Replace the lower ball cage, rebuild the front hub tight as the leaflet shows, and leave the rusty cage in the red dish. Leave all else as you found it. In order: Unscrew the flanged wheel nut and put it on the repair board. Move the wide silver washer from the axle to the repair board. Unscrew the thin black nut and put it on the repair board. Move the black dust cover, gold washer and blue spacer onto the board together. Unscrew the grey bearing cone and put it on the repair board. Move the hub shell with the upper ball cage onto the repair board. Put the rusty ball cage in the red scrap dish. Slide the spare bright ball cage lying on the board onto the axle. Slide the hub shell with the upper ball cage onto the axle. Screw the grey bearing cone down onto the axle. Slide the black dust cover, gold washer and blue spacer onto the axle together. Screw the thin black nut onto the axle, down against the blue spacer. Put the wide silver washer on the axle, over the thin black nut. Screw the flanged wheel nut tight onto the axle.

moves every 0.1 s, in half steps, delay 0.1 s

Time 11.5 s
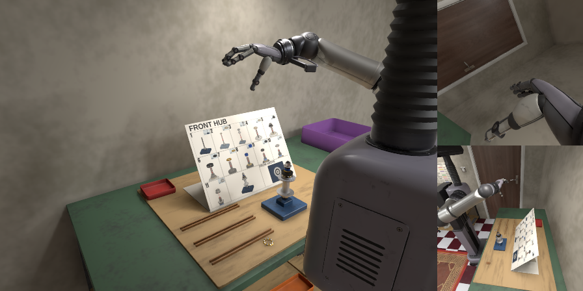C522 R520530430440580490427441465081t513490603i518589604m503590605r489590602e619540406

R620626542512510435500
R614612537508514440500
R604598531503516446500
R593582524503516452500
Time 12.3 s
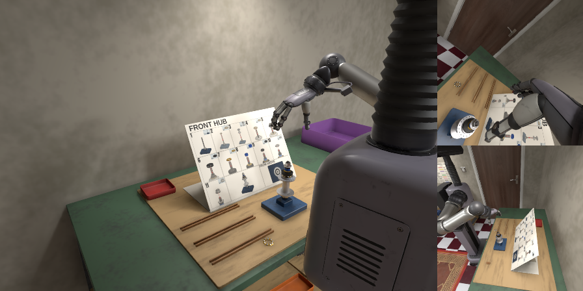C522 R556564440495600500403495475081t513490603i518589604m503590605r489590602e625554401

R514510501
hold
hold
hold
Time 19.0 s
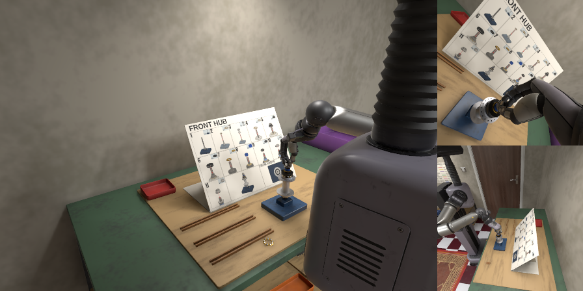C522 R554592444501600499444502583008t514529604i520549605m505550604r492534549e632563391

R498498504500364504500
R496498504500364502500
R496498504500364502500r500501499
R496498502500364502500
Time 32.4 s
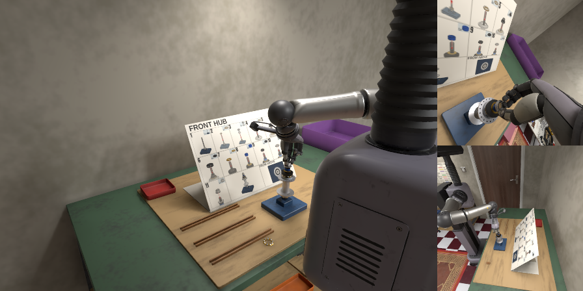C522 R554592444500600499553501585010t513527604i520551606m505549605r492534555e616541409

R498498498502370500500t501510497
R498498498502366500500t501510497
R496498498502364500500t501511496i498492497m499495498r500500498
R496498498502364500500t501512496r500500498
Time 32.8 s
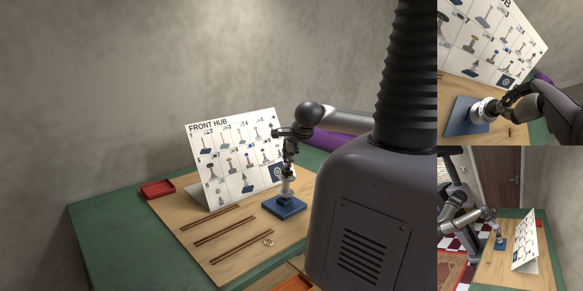C522 R554592444500600498480502598009t512529604i520551606m505549604r492534552e629561395

R498498498502364500500r500500498
R498498498502364500500r500500498
R498498498502364502500r500500498
R498498498502364502500
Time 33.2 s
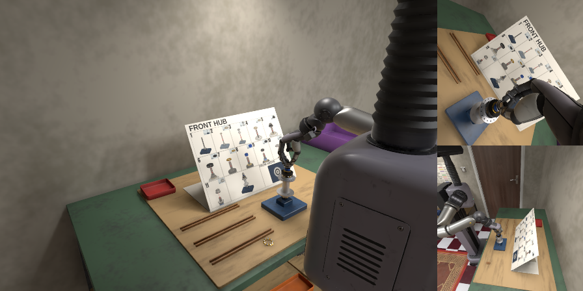C522 R554592445501600499416501555008t512529604i519551605m504549604r492534550e631565390

R498498498502364502500r500501498
R498498496502362502500
R498498496500362502500
R498498496500364500500
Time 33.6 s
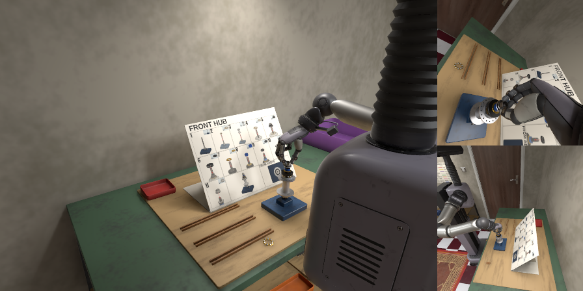C522 R554592445500600500402500479008t512529604i519551605m504548604r492535548e627556399

R498496496500364500500r500501499
R498496496500364500500
R500496496500364500500
R500498496500364500500
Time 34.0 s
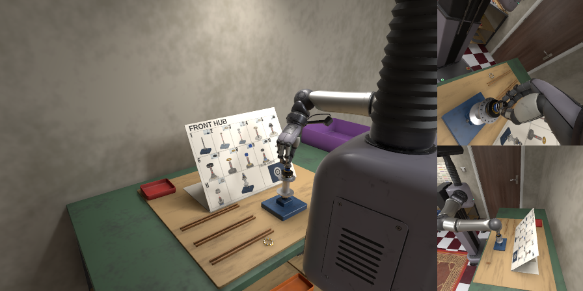C522 R554592445500600500446500416008t512529604i519551605m504549604r492536547e612538411

R500498496500364500500
R500498496500364500500
R500498496500364500500
R500498496498370500500
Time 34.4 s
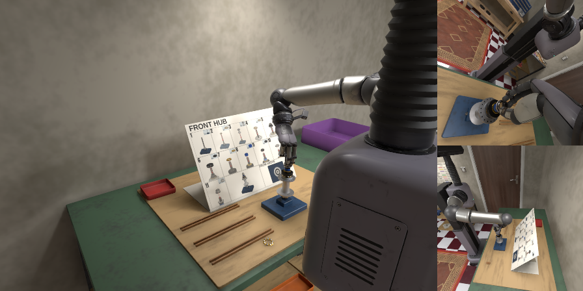C522 R554592445500600501522501402008t512529604i519551605m504548604r492536547e597530417

R500496496498408500500
R500496496500450500500
hold
Rt501510497m501498499
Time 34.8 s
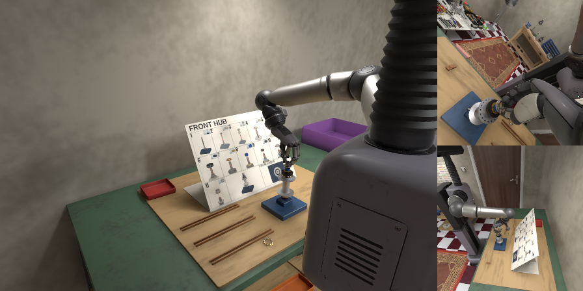C522 R554591445500600500559500419008t512529604i519551605m504548604r492536547e592528417

Rt501511496m501497499
Rt501512496i499492497
R502498498t501506498i500496499m500498499
R502498498500500500500t500501500i500501500m499500500
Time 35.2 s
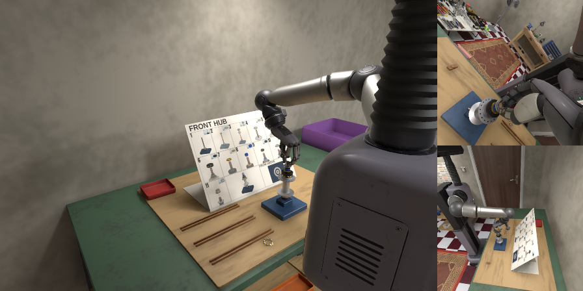C522 R554591444500600500559500419009t512528604i520550605m505548604r492536547e592528417

R502498498500522500500t500499500i500502500m499501500
R500498498500562500500t500498500i499503500m499503500
R500498498500602500500t501497500i500504500m500504500e538522494
R500498498500624500500t501495500i500505500m500507500r500499502
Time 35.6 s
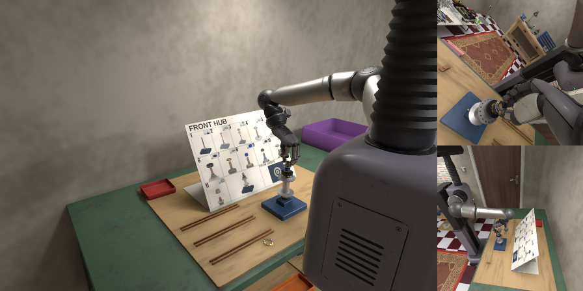C522 R554591445500600500535500406014t512525604i519553605m504551605r492536547e595529417

R502498498500630500500t501495500r500499504
R500498496500630500500t500497500m501505500r500499505
R498498496500632500500t500499500r500499505
R498498496498632500500r500499504
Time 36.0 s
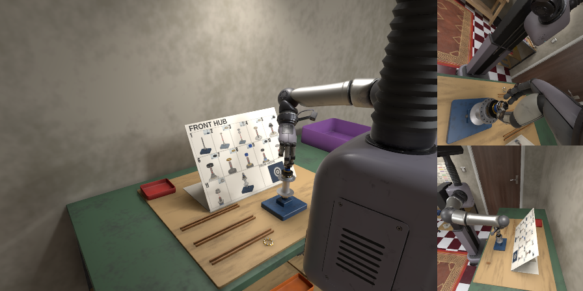C522 R554591445500600501460501408023t512521604i519557605m505557605r492535552e608535413

R498498498498632502500r500499503
R498498498498630502500r500500502
R496498498500630502500e573622428
R496498498500632500500r500500501
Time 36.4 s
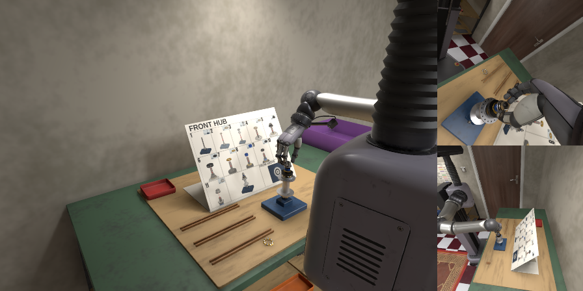C522 R554592444500600500408500461024t512521604i519557605m505558605r492534555e624553402

R498498498500634500500
R500496498500634502500e534568434
R500496498500632502500
R498496498502632502500
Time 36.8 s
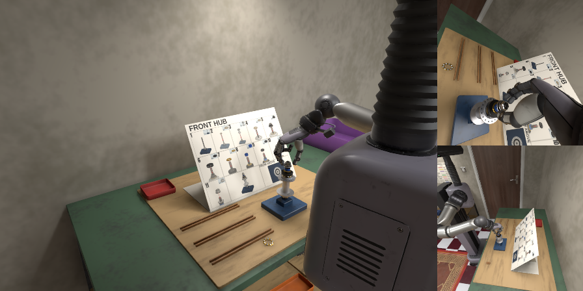C522 R554591444501600500407501536024t512521604i519557605m505558605r492534555e631565391

R498498500502632500500
R496498500502632500500e495486514
R496498502502632502500
R496498502502632502500
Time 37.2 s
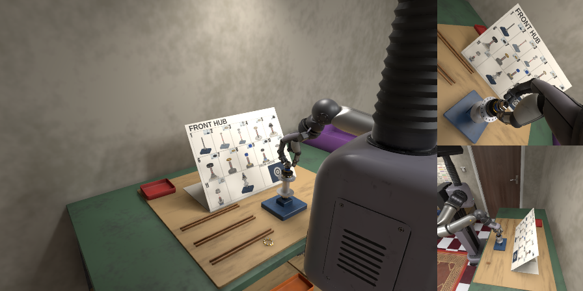C522 R554592444501600499458501591024t512521604i519557605m505558605r492534555e631563392

R498496502502634502500
R498496500502634500500
R498496500502634500500
R498498500502632498500
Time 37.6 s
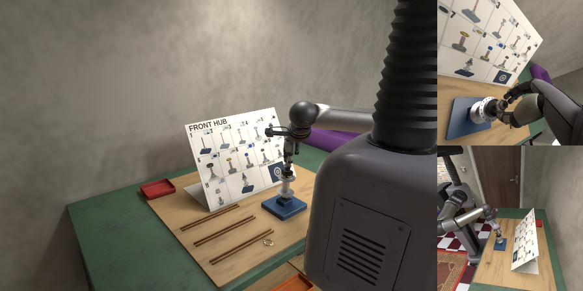C522 R554592444499600499533502594024t512521604i519557605m505558605r492534555e621547405

R498496500502610498500
R498498500502568498500
hold
R500498498
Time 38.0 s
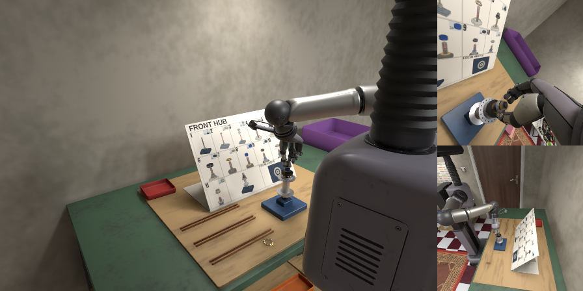C522 R554591445500600500573500568024t512521604i519557605m505558605r492534555e610535412

R500498498500502500500
hold
R498498498
Rt500504500i500497500m500497500
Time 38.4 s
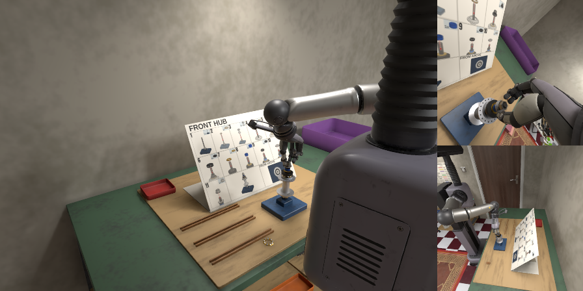C522 R554591445500600500574500568024t512521604i519557605m505558605r492534555e609535412

Rt500505500i500496500
Rm500496500
Rt500504500i500496500m500496500
Rt500504500i500496500m500496501
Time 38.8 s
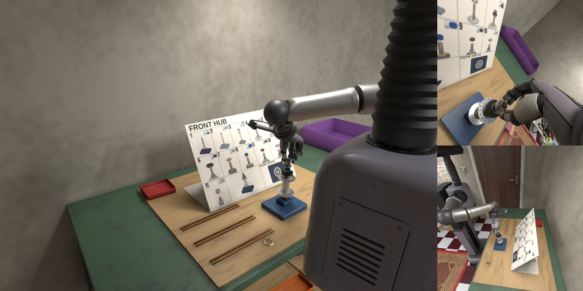C522 R554591444500600500574500568015t512525604i519553605m505554605r492534555e609535412

Rt500499500i500496500m500496501
Ri500495500m500496500
Ri501500500m500494500
R498500498500496500500t500502500i500499500m500499500
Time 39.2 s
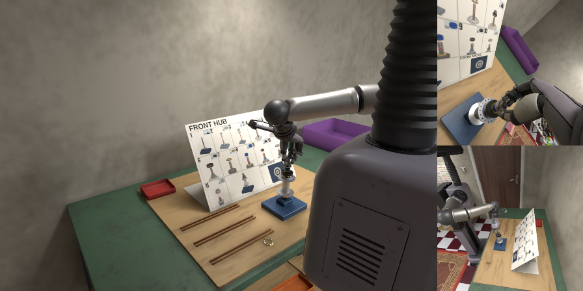C522 R554591445500600500574500568012t512524605i520550606m505549606r492534555e609535412

R498500496500472500500t501508498i499497498m500498498r500500499
R496500496500444500500t501513496i499494498m499496497r500500497
R498500498500410500500t501515495i499493497m499493496
R498498498500386502500t501513496
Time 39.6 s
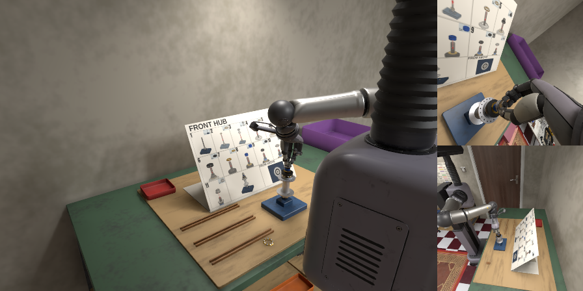C522 R554592444500600499553501585008t512528604i520550605m505548604r492534553e616540409

R498498498502372502500t501511497i499492498m500494498r500500498e587630417
R498498498502366500500m500495498r500500498
R498498498502364500500r500500498
R496498498502364498500
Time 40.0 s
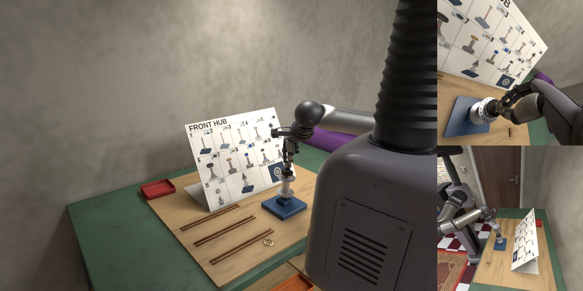C522 R554591444500600499480501598008t512529604i521550606m505548605r492534551e629560396

R498498498502364500500i498491496r500500498e521552449
R498498498502364502500
R498498496500362502500
R498498496500362502500i498492497r500501498
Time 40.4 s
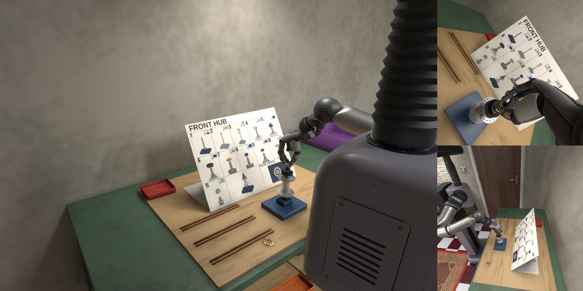C522 R554591445501600500417501555008t512528604i521550605m504548605r492534549e631566390

R498498496500362502500e475462548
R498498496498364502500
R498498496498364502500
R498498496498364500500r500501499
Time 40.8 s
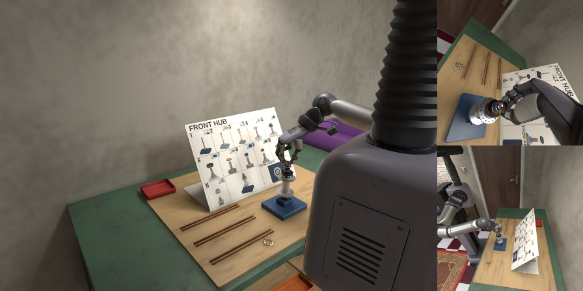C522 R554591445501600500402501479008t512528604i520550605m504548604r492535547e626557399

R500498496498364500500
R500496496498364500500
R500496496498364500500
R500498496500364500500e391430551
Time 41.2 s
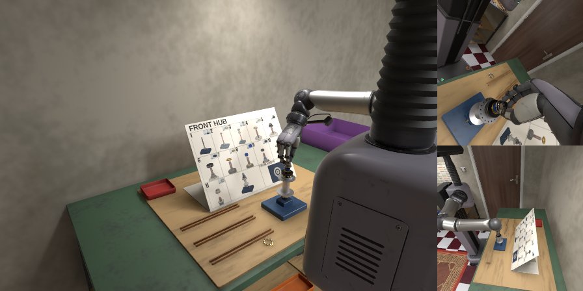C522 R554591445500600500446501416008t512528604i520549605m504548605r492536547e612537411

R500498496500364500500
R500498496498362500500t501510497i499493498m501497499
R500498496498364498500t501511496m501496498
R500498496498370498500t501512496i498492497
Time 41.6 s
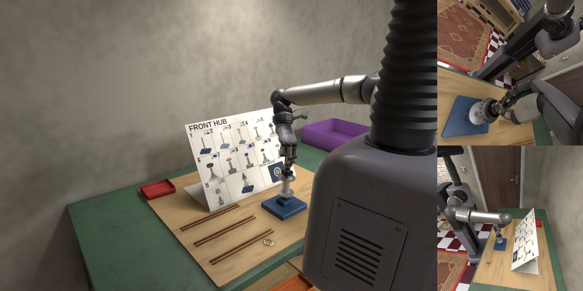C522 R554591445500600500522500403008t512528604i520549605m505548605r492536547e596529417

R500498496500408500500t501510497i498493498m500497499
R500498498500450500500t501512496i498493497
Rm499496499
R500498498t501508498i499494498m500498500
